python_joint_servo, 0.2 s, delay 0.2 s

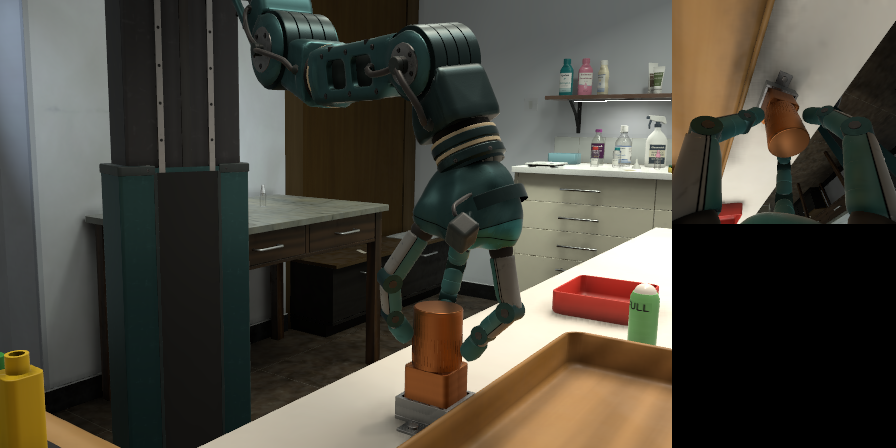R joints 3 34 57 7 -65 164, 577 -24 88, -23 -5 -97, -95 -19 23, 52, tips 0 -35 152, 29 17 152, -29 17 152. Torso joints 838. Base. Camera 1020 -451 274, -81 57 -15, 57 82 1
arm.servo_j([0.056, 0.597, 0.991, 0.122, -1.140, 2.864])
arm.gripper.move(0.052)
arm.move_thumb(0.000, -0.035, 0.152)
arm.move_index(0.029, 0.017, 0.152)
arm.move_middle(-0.029, 0.017, 0.152)
torso.move(0.838)
base.move(0.000, 0.000, 0.000)

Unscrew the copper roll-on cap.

arm.servo_j([0.056, 0.593, 0.977, 0.117, -1.112, 2.873])
arm.gripper.move(0.043)
arm.move_thumb(0.000, -0.029, 0.152)
arm.move_index(0.024, 0.014, 0.152)
arm.move_middle(-0.026, 0.015, 0.152)
